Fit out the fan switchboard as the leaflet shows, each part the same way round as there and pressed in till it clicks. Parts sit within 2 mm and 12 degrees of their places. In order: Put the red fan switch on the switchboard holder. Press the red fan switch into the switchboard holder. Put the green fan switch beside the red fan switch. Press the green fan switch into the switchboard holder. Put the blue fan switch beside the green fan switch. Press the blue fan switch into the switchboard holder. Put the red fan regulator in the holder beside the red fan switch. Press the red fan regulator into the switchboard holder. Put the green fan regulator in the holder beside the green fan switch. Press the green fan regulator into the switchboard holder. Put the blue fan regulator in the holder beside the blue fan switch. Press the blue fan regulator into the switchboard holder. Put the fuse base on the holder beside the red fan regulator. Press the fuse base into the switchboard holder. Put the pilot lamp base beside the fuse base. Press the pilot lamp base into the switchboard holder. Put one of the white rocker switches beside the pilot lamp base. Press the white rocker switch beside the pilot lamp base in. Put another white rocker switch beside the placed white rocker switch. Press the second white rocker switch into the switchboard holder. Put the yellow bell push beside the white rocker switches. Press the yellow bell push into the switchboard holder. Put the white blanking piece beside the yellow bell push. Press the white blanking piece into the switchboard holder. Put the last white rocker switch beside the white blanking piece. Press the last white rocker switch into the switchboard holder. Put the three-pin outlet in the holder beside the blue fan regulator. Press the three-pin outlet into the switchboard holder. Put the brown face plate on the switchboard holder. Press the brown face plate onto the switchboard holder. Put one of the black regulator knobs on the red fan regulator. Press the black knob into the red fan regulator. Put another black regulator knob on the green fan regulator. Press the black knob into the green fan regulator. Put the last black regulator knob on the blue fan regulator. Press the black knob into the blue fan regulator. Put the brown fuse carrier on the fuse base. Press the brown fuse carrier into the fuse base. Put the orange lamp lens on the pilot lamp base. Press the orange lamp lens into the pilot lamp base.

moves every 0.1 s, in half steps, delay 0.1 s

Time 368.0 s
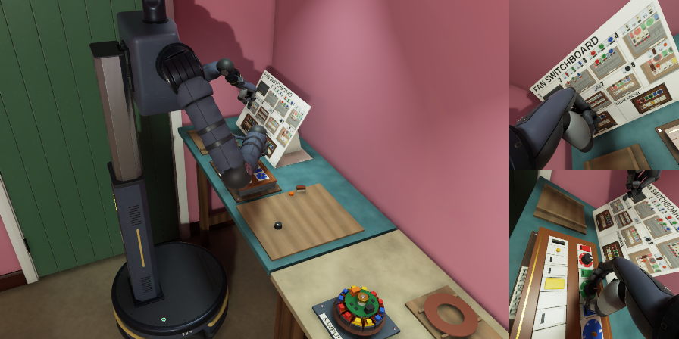C534 R512744616500600500509500600034t515523625i523572625m506571625r490542561l478540556e497686514 L505714684500600500414500450000t521456580i518454624m506456575r490460566l478461560e410694689

R498492501r500500502l500500502
R500484500r500500502
R500478500
R499480503r500500502l501500501
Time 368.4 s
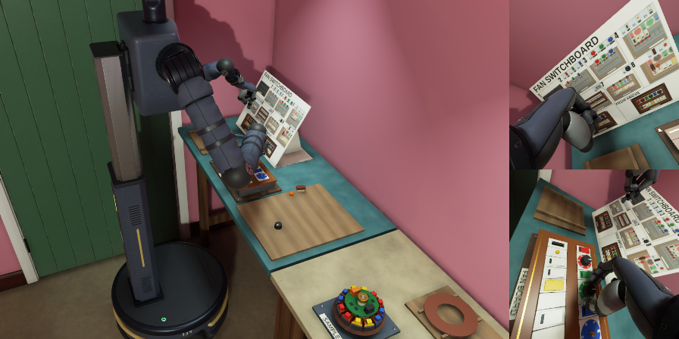C534 R512742616500600500509500600034t515523625i523571625m506571625r490541564l478540558e497686514 L505714684500600500414500450000t521456580i518454624m506456575r490460566l478461560e410694689

R503488525r500499501
R505496544r500499501
R502502534r500499501l500499501
R501508513
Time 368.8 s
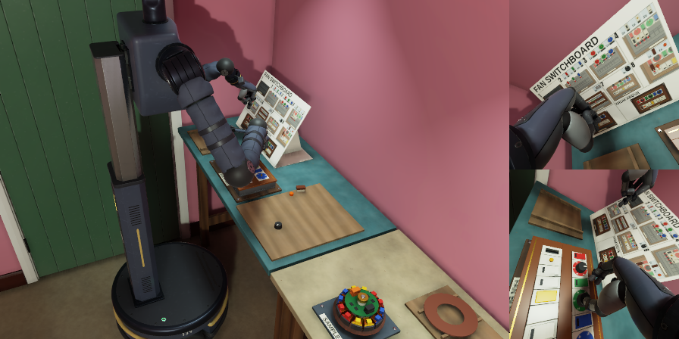C534 R512740622499600500509500600034t515523625i523571625m506571625r490541565l479540559e498687519 L505714683500600500414500450000t521456580i518454624m506456575r490460566l478461560e410694689

R501514502
R500518500
R500524500
R501528502
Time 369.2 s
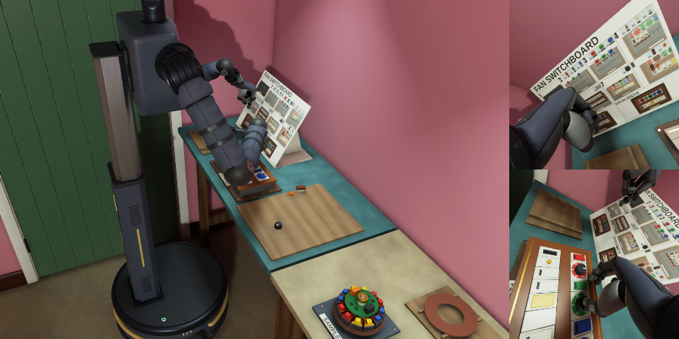C534 R512741623500600500509500600034t516522624i523571625m506571625r490540566l479539560e498688521 L505714683500600500414500450000t521456580i518454624m506456575r490460566l478461560e410693689

R500528500t499501500
hold
Rt499504500
R500528496502500499500t499505500
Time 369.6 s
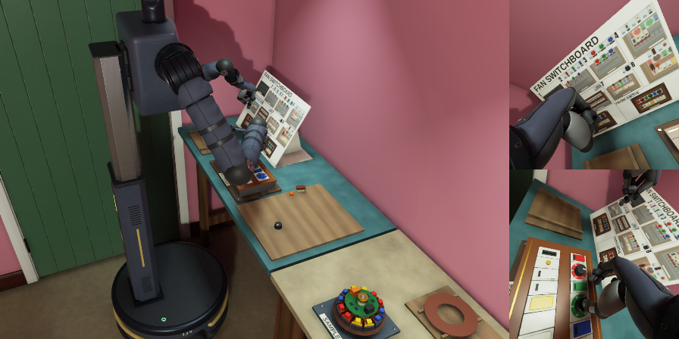C534 R512741624500600499509501600037t515519624i523571625m506571625r490540566l479539560e499688522 L505714683500600500414500450000t521456580i518454624m506456575r490460566l478461560e410693689

hold
Rt499506500
R500524496t499505500i500501500m500501500
R500512496
R500496496t499506500
